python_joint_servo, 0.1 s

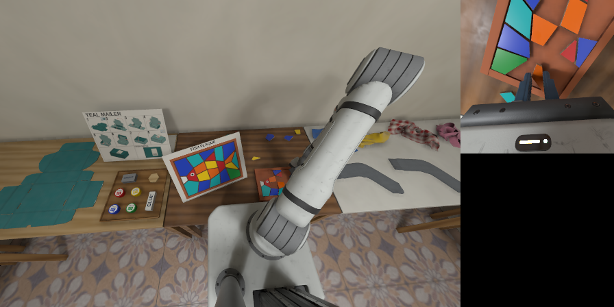R joints 41 43 132 9 10 -171, 330 -229 52, -4 7 -100, 86 51 0, 19. Torso joints 601. Base. Camera -5 145 820, 56 -4 -83, -8 -100 0
arm.servo_j([0.720, 0.744, 2.305, 0.159, 0.170, -2.981])
arm.gripper.move(0.019)
torso.move(0.601)
base.move(0.000, 0.000, 0.000)

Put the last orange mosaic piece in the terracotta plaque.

arm.servo_j([0.719, 0.750, 2.302, 0.164, 0.166, -2.985])
arm.gripper.move(0.015)
